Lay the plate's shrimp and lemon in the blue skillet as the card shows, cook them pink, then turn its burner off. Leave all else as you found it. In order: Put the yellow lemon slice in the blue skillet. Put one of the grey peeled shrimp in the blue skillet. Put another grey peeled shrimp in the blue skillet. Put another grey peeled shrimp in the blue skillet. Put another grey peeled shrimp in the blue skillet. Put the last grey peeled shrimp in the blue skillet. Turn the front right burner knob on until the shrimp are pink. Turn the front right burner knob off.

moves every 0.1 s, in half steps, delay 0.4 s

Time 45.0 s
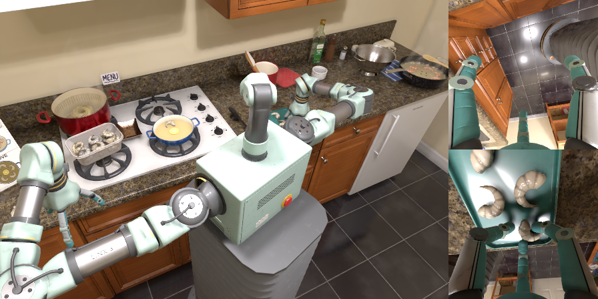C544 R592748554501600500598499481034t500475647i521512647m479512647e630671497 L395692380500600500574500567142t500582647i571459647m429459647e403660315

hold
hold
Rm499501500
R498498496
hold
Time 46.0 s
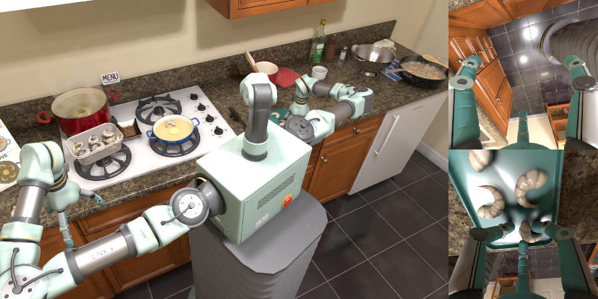C544 R592749554501600500598499481034t500475647i521512647m479513646e630671497 L395692380500600500574500567142t500582647i571459647m429459647e403660315

Rt500505500i495497500m504498500
Rt500505500i495497500m504498500
Rt500501499i497498498m502499499
Rt500503498i495497497m505497497
hold
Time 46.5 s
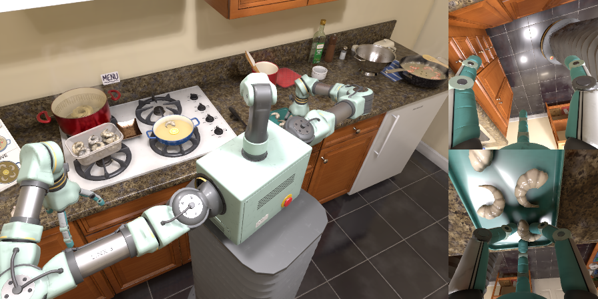C544 R592749553501600500598499481025t500480647i518510647m482510647e630671497 L395692380500600500574500567142t500582647i571459647m429459647e403660315

R500492498
R500466498
R498434498
R489400495
R475380491500502500500i495497498
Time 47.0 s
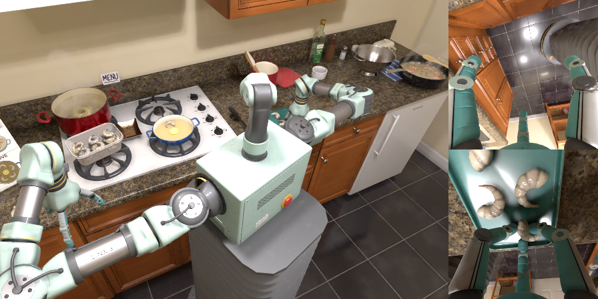C544 R592749553501600500598499481022t500481646i516509647m483509646e630671497 L395692380500600500574500567142t500582647i571459647m429459647e403660315

R445382485496504502500t500504498
R418396480494506501500
R390424475492508501500
R375450471490508501500
R365474467488510501500
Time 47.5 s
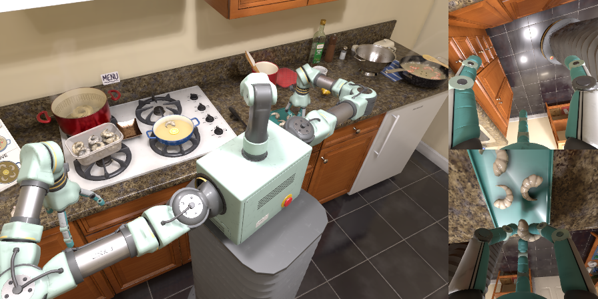C544 R589733553500600500598500480022t500481646i516509647m483509646e631671496 L395692380500600500574500567142t500582647i571459647m429459647e403660315

R363488465488510501500
R361494465488510503500
R361496465488510503500e410470564
R361498467490510503500e402472563
R361498467490512501500e394474560
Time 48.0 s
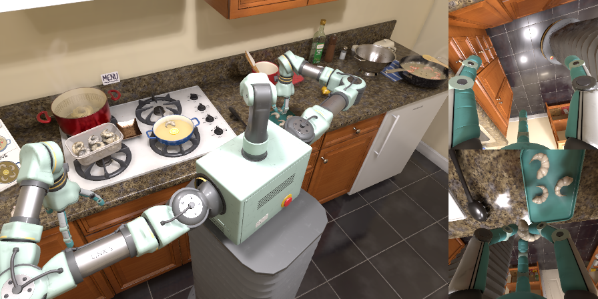C544 R566721548499600494597499475022t500481646i516509647m483509646e622665506 L395692380500600500574500567142t500582647i571459647m429459647e403660315

R361498467490512501500
R361498465488512501500
R361498465488510503500
R361498465488510503500
R361498467490510503500
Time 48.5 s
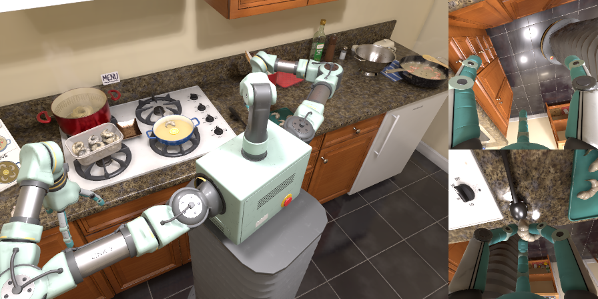C544 R536721542498599486595497467022t500482646i516509647m483509646e604659519 L395692380500600500574500567142t500582647i571459647m429459647e403660315

R363498467490510501500
R363496467490510501500t500503499i494497497
R361496465488510501500
R361498465488510501500
R361498465488510501500
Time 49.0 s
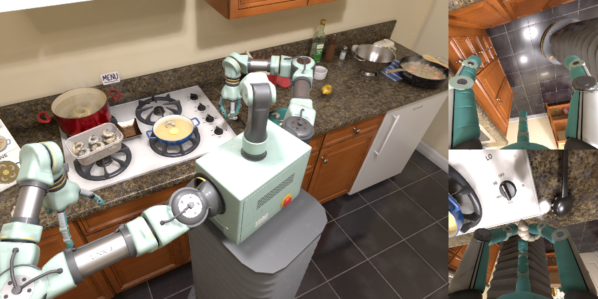C544 R507721535496597477592495461022t500482646i516509647m483509646e580658529 L395692380500600500574500567142t500582647i571459647m429459647e403660315

R363498467490510501500
R363498467490510501500
R365500467
R371502468494506499500
R385504470
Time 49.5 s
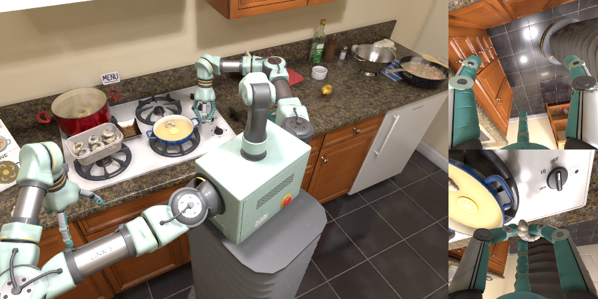C544 R477721528495595469589490455022t500481646i516509646m483509646e552660531 L395692380500600500574500567142t500582647i571459647m429459647e403660315

R404506474
R430510481
R455510488
R479508493
hold
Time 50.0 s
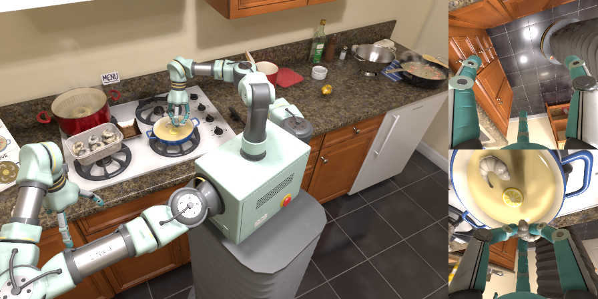C544 R450721522494593465587487452022t500481646i516509646m483509646e524662524 L395692380500600500574500567142t500582647i571459647m429459647e403660315

R500500498
hold
hold
hold
hold
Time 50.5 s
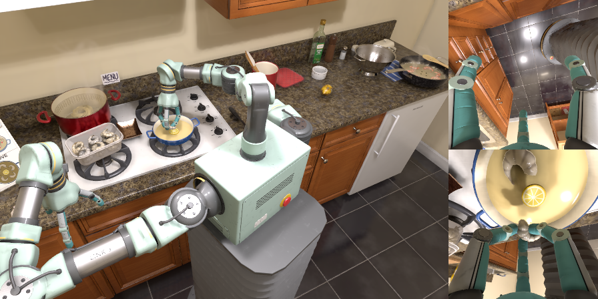C544 R441723520494593465586487451022t500481646i516509646m483509646e512664519 L395692380500600500574500567142t500582647i571459647m429459647e403660315

hold
hold
Ri495496498m504499499
R508498501
hold
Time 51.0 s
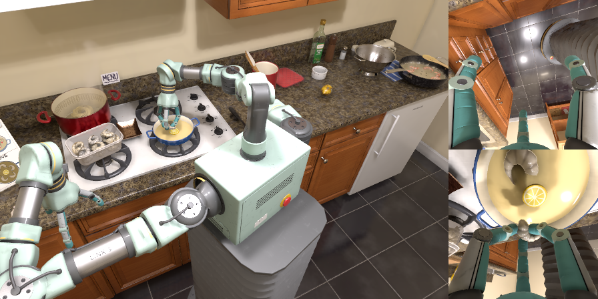C544 R441723520494593465587488451022t500481646i516509646m483509646e512664518 L395692380500600500574500567142t500582647i571459647m429459647e403660315

hold
hold
Rt500502499i496497498m503499499
hold
R504496498
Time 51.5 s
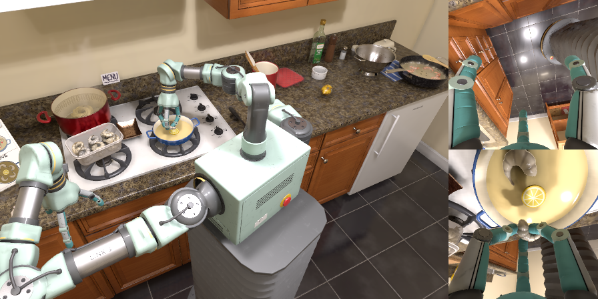C544 R441724521494593465586488451022t500481646i516509647m483509646e513664519 L395692380500600500574500567142t500582647i571459647m429459647e403660315

R505506495
R503524488
R502542482
R501552478
R500550480
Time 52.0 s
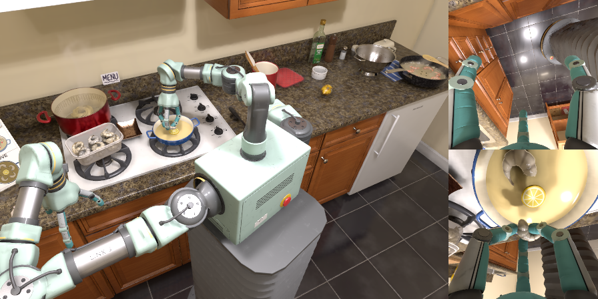C544 R442724521494593465587488451022t500481646i516509647m483509646e513664519 L395692380500600500574500567142t500582647i571459647m429459647e403660315

R502540482500500502500
R501528488
R503514492
hold
hold
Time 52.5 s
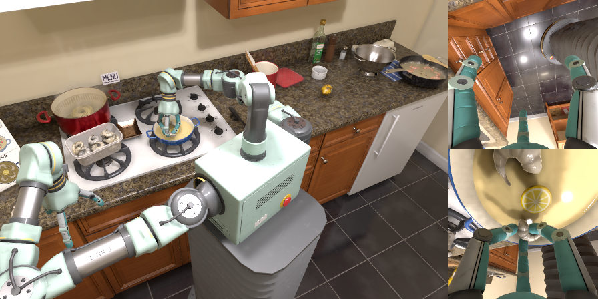C544 R441732517494593465587488451022t500481646i516509647m483509646e513669519 L395692380500600500574500567142t500582647i571459647m429459647e403660315

hold
Rt500501500i498499499m501499500
Rt500501500i499500500m501500500
Rt500499500i501501500m499501500
Rt500498500i502501500m499501500
